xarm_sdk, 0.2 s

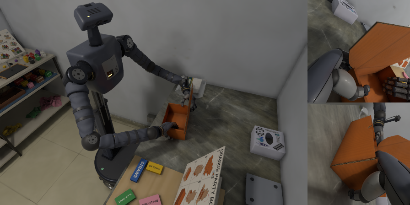R 538 -29 928, 53 29 -80, -19 96 23, 51, tips 15 13 124, 21 82 126, 4 77 126, -13 77 121, -27 78 109. L 557 187 984, -5 -97 -25, -99 1 13, 49, tips 18 -16 124, 21 -79 125, 4 -80 125, -13 -80 121, -28 -82 109. Base. Camera 794 -743 1875, -35 66 -67, 89 45 -3
right.set_servo_cartesian([538.1, -29.0, 928.2, 164.2, 34.0, -177.6])
right.set_gripper_position(454)
right.move_thumb(15.3, 13.2, 124.5)
right.move_index(20.8, 81.8, 125.7)
right.move_middle(4.1, 77.1, 125.6)
right.move_ring(-12.7, 77.2, 121.3)
right.move_little(-27.4, 78.1, 109.2)
left.set_servo_cartesian([556.9, 187.3, 984.1, 152.2, -73.3, -64.0])
left.set_gripper_position(434)
left.move_thumb(18.2, -15.5, 124.0)
left.move_index(20.8, -79.0, 125.0)
left.move_middle(3.6, -80.0, 124.9)
left.move_ring(-12.7, -79.9, 121.4)
left.move_little(-27.5, -81.8, 109.2)
base.move(0.0, 0.0, 0.0)

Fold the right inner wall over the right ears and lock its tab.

right.set_servo_cartesian([541.4, -37.4, 918.2, 169.4, 36.0, -172.2])
right.set_gripper_position(383)
right.move_thumb(15.3, 17.2, 124.4)
right.move_index(20.8, 77.3, 125.7)
right.move_middle(4.1, 71.0, 125.6)
right.move_ring(-12.7, 72.2, 121.3)
right.move_little(-27.4, 73.0, 109.2)
left.set_servo_cartesian([559.2, 186.9, 980.4, 151.9, -73.1, -63.9])
left.set_gripper_position(486)
left.move_thumb(10.7, -9.5, 124.0)
left.move_index(20.8, -79.1, 125.0)
left.move_middle(3.7, -79.4, 124.8)
left.move_ring(-12.6, -79.3, 121.5)
left.move_little(-27.5, -82.0, 109.2)
